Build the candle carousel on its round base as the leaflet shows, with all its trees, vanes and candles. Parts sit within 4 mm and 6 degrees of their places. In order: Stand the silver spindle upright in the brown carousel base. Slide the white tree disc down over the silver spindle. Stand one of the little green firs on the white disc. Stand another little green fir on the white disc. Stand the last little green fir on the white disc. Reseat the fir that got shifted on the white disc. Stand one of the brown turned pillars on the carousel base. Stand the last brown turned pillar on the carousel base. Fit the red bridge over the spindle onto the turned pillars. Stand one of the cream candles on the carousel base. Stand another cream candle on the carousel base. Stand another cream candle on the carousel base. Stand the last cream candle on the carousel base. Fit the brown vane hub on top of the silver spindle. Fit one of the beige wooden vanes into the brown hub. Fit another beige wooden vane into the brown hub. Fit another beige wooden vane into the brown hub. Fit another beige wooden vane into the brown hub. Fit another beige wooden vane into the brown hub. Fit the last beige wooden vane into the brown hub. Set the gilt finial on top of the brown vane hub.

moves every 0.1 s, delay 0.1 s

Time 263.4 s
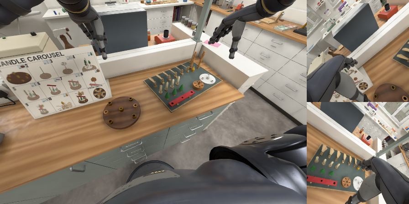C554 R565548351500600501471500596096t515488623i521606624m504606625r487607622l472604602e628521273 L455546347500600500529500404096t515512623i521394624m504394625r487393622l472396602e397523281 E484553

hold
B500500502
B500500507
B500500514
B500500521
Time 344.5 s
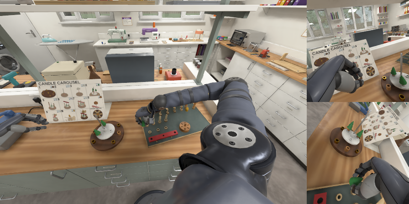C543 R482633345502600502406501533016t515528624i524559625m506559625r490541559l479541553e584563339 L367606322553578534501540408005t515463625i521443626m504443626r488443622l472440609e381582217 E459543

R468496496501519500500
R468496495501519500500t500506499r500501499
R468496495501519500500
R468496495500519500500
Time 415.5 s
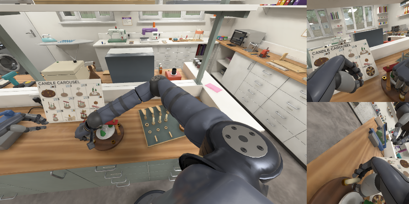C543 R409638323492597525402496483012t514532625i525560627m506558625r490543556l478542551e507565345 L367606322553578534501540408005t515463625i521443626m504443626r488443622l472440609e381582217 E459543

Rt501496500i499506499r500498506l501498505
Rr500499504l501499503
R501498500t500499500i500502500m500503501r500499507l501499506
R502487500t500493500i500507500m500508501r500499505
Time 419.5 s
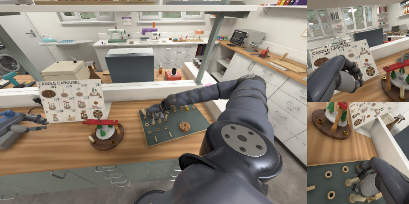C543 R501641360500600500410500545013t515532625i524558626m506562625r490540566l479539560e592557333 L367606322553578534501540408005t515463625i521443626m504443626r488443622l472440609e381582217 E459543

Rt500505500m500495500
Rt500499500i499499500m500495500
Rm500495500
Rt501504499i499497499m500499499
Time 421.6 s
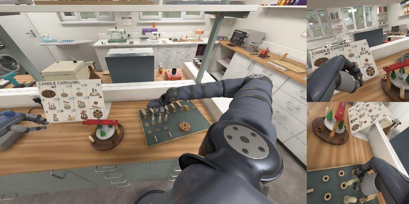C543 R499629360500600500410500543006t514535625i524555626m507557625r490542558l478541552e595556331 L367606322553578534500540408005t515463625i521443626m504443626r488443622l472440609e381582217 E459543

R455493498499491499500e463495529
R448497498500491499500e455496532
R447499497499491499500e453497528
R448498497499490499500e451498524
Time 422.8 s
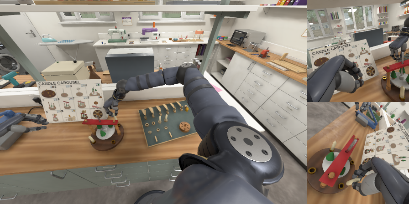C543 R435625355504600497400504503005t515535625i525555626m506557625r490542557l478541552e537554352 L367606322553578534501540408005t515463625i521443626m504443626r488443622l472440609e381582217 E459543

R449499496499490500500
R452506497500490499500r500500499
R459513498500491499500
R475518499500494500500
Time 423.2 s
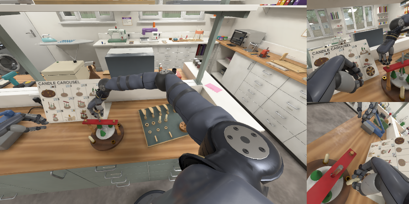C543 R414626354506600496401506488005t515536625i525555626m506557625r490543556l478542551e514560348 L367606322553578534501540408005t515463625i521443626m504443626r488443622l472440609e381582217 E459543

R490518500
R499511501
R501503501500500501500
hold
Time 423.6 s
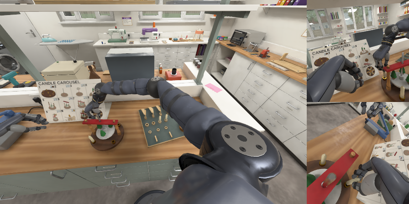C543 R409632353506600496401506484005t515536625i525555626m506557625r490543556l478542551e505566344 L367606322553578534500540408005t515463625i521443626m504443626r488443622l472440609e381582217 E459543

hold
R500500500501500500500
R501502500503500501500
R503504500504500502500e506496503
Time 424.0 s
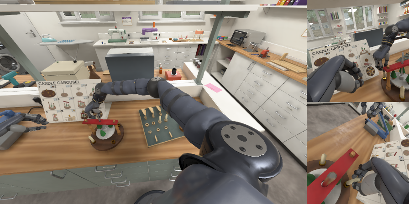C543 R409632354506600497401505484005t515536625i525555626m506557625r490543556l478542551e505566344 L367606322553578534501540408005t515463625i521443626m504443626r488443622l472440609e381582217 E459543

R503505500503500502500
R501505500
R500506499
R499505500
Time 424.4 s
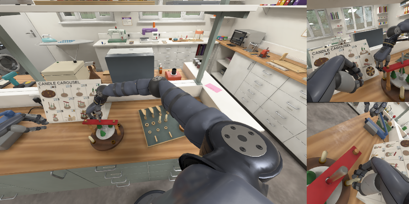C543 R410635354504600501401504484005t515536625i525555626m506557625r490543556l478542551e507566345 L367606322553578534500540408005t515463625i521443626m504443626r488443622l472440609e381582217 E459543

R500505500
R501506500
R501506500
R500504500
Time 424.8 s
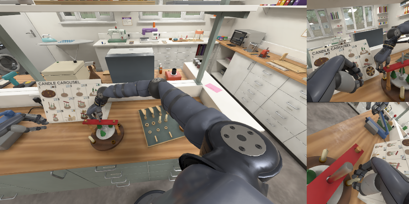C543 R410637354504600501401504484005t515536625i525555626m506557625r490543556l478542551e506567344 L367606322553578534501540408005t515463625i521443626m504443626r488443622l472440609e381582217 E459543

hold
hold
hold
R500500500500499500500t501505499i499496499m500498500
R500500500500498500500t500501500i500499500m500499500
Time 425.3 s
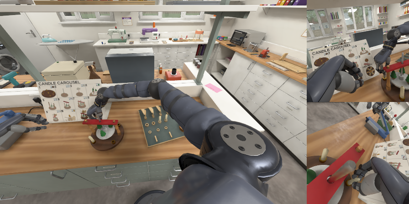C543 R410638354504600501401504484005t515536625i525555626m506557625r490543556l478542551e506568344 L367606322553578534501540409005t515463625i521443626m504443626r488443622l472440609e381582217 E459543

Rt500499500i500502500m500501500
Rt500498500i500503500m500503500
Rt500497500i500504500m500504500
Rt500493500i500510500m500509500r500499502l500499501
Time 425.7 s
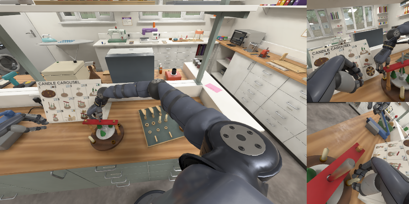C543 R410638354504600501402504483009t514534625i525557626m506558625r490543556l478542551e506568344 L367606322553578534501540408005t515463625i521443626m504443626r488443622l472440609e381582217 E459543

Ri499509500m500507500r500497503l501498505
Rm500504500r500498506l500499503
Rt501499499r500499504l501498505
Rl501499504
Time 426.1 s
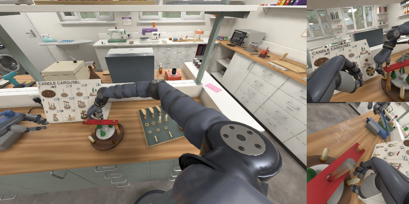C543 R410638354504600501402504483024t514527625i525566626m506566625r490540559l478540554e506568344 L367606322553578534501540408005t515463625i521443626m504443626r488443622l472440609e381582217 E459543

R501498500t501498500i499501500m500502500r500500502
R503488500t500492500i499507499m500508500r500500502
R508477501501501501500r500500502l500500502
R519468502502502501500m500505500r500500502e525473513
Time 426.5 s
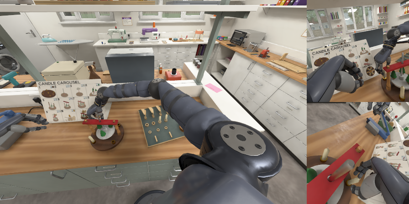C543 R410636353504600501402504483028t515525625i524569626m506569625r490540563l479539558e507567344 L367606322553578534501540408005t515463625i521443626m504443626r488443622l472440609e381582217 E459543

R532466502503504500500r500500502e537467515
R541469503504505500500r500500502e545471514
R546477503505505500500e549479511
R550489503505505500500e550484507 Le499499500
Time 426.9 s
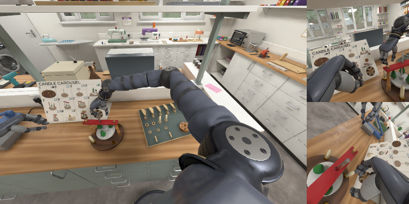C543 R422623355503600506401503488039t515520624i523574625m506574625r490540565l478539560e522555351 L367606322553577534501540409005t515463625i521443626m504443626r488443622l472440609e381582218 E459543

R551499504504505500500e551489503
R552506503503504500500e550496500
R552506504504504500500
R552508504504505500500
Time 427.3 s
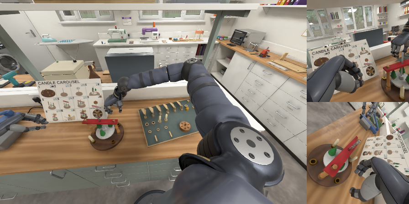C543 R444620357502599512400503495039t515520624i523574625m506574625r490540566l478539560e544550352 L367605322553578534501540408005t515463625i521443626m504443626r488443622l472440609e381582217 E459543

R553509503504505500500
R552507503504504500500
R551507504504504500500
R551507504504505500500
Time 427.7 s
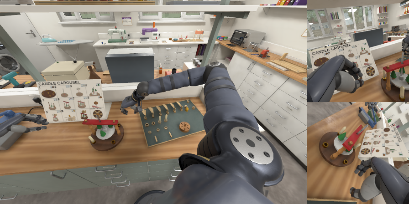C543 R467624359502598519400502503039t515520624i523574625m506574625r490540566l478539560e566552348 L367606322553578534500540408005t515463625i521443626m504443626r488443622l472440609e381582217 E459543

R552508503504505500500
R552508504504505500500
R552507504504504500500
R551507503504504500500
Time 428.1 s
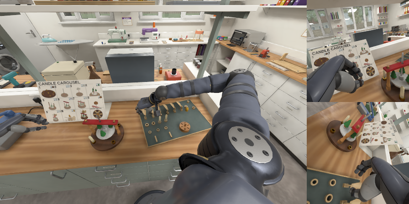C543 R489627361503597525401501510039t515520624i523574625m506574625r490540566l478539560e587555337 L367606322553577534501540408005t515463625i521443626m504443626r488443622l472440609e381582217 E459543

R548508503504505500500
R537510503503504499500
R524510502502502499500
R511506501
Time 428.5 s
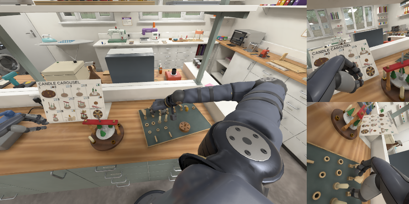C543 R509630363505595530401500516039t515520624i523574625m506574625r490540566l478539560e602556324 L367606322553578535500540409005t515463625i521443626m504443626r488443622l472440609e381582217 E459543

hold
hold
R499500500
R500501500t500504500i500497500m500495500
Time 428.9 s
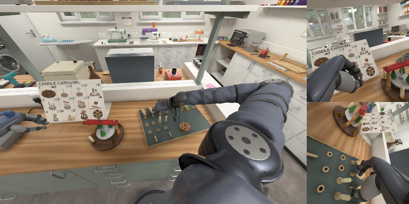C543 R512632363505595531401500517039t515520624i523574625m506574625r490540566l478539560e604555322 L367606322553578534501540408005t515463625i521443626m504443626r488443622l472440609e381582217 E459543

R499508501t500505500i500496500
R499515501t500505500m500495500
R499518501t500504500i500496500m500495500
R500517501t500504500i500496500m500495500
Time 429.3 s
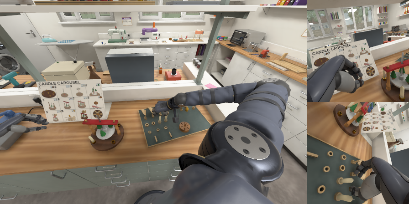C543 R512635363505595531401500517030t515524624i523570625m506569625r490540566l478539560e602556324 L367606322553578534501540409005t515463625i521443626m504443626r488443622l472440609e381582217 E459543

R500513499t500504500i500496500m500495500
R500508499t500504500i500496500m500494500
R500504500t500504500i500496500m500494500
Rt500504500i500496500m500494500
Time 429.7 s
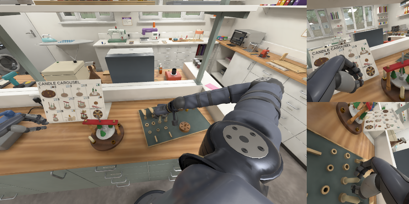C543 R512641363505595531401500517020t515529624i523566625m506563626r490540566l478539560e600556326 L367606322553578534501540408005t515463625i521443626m504443626r488443622l472440609e381582217 E459543

Rt500504500i500496500m500494500
Rt500504500i500496500m500494500
Rt500504500i500496500m500494499
Rt500505500i500496500
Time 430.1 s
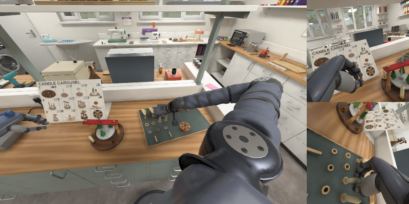C543 R512641363505595531401500517009t515533624i523561625m506555626r490540566l478539560e600556326 L367606322553578534501540408005t515463625i521443626m504443626r488443622l472440609e381582217 E459543

Rt500501499i500499500m500499499
Rt500505498i500499499m500498499r500500499l501500499
Rt501509497i499497499m499496498r500500497l501500497
Rt501511497i499496499m499495498
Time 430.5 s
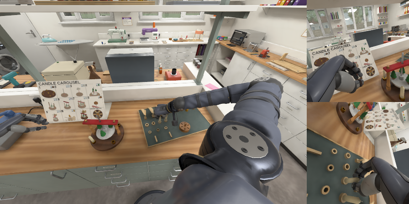C543 R512641363505595531401500517007t515534624i524559625m507553625r490540566l479539560e600556326 L367606322553578534501540408005t515463625i521443626m504443626r488443622l472440609e381582217 E459543

R500498500t501509497i499495498r500500497l501500497
R500495500i499493498r500500497l501500497
R500489500t500505499i499494498m501500500
R500484500r500500497l500500498
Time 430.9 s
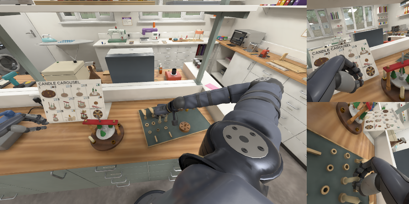C543 R512640363505595531401500517003t515537624i524560625m506550624r490540562l479539556e600556326 L367606322553578534501540408005t515463625i521443626m504443626r488443622l472440609e381582217 E459543

R500481500l500500498
R500481499r500501498l500501498
R500488499e504502494
Re502502496
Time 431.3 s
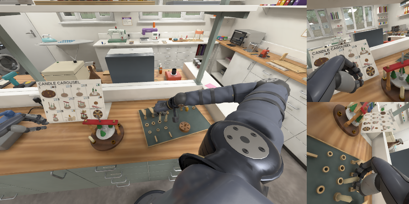C543 R512633363505595531401500517003t515537624i524560625m507550624r490540559l479540553e603555323 L367606322553578534500540408005t515463625i521443626m504443626r488443622l472440609e381582217 E459543

R500500500t501507498i499493498r499501499l500501499
hold
R498500498r500501499
R490497491499498501500m499499500r500501499
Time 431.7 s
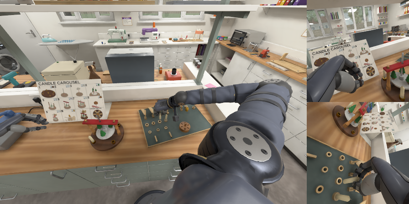C543 R512632363505595531401500517003t515537624i524560625m507550624r490541558l479541552e603556322 L367606322553578534500540408005t515463625i521443626m504443626r488443622l472440609e381582217 E459543

R479495483499496501500l500500499
R468495474499494500500
R460497468498493500500
R457498465498493500500
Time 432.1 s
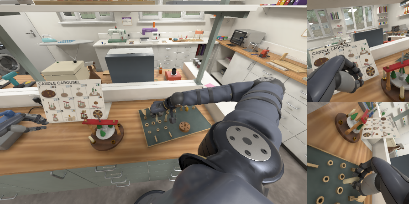C543 R503630356503595530401500511003t515537624i524559625m506550625r490542557l478541551e599556327 L367606322553578534500540408005t515463625i521443626m504443626r488443622l472440609e380582217 E459543

R457498465498492500500t502506498m501500500e463498531
R457498465498492501500e458498530
R457497464498492501500e454500528
R457498464498492500500e451502526
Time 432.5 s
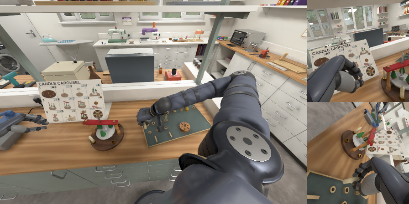C543 R484630341499596527400499500003t515537624i524559625m506550625r490542557l478541551e584556340 L367606322553578534501540408005t515463625i521443626m504443626r488443622l472440609e381582217 E459543

R457497465498492500500e448501523
R457498465498493501500e446501519
R456497465498493501500e443505514
R456498466497492501500e444504510
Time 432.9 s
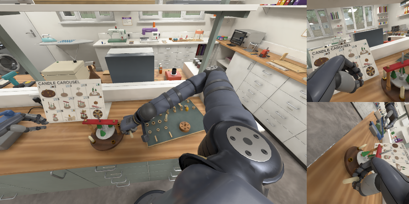C543 R466628325496597524401499489003t515537624i524559625m507550625r490542557l478541551e561556349 L367606322553578534501540408005t515463625i521443626m504443626r488443622l472440609e381582217 E459543

R456499473497491501500
R459499498498491501500
R465500522498492500500
R478507526498494501500t502508497i498492497
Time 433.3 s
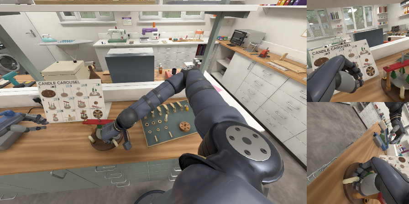C543 R447628316493598520403498476003t515537624i524559625m507550625r490542557l478541551e539556353 L367606322553578535501540409005t515463625i521443626m504443626r488443622l472440609e381582217 E459543

R490513518t502509497r500501499
R498511508i498491497
Rt502506499i499493498
hold
